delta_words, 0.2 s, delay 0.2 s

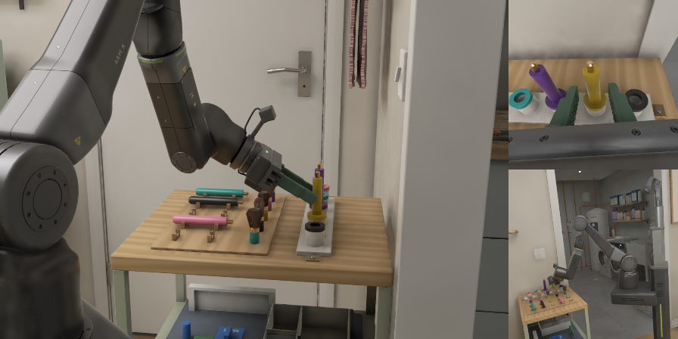R 100 331 1089, 85 53 -4, -5 0 -100, 38. Base. Camera 416, 0 25 97, 100 0 0

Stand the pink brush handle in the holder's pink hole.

R left 41 up 19 away 4 tipaway 1 cw 1 tipleft 15
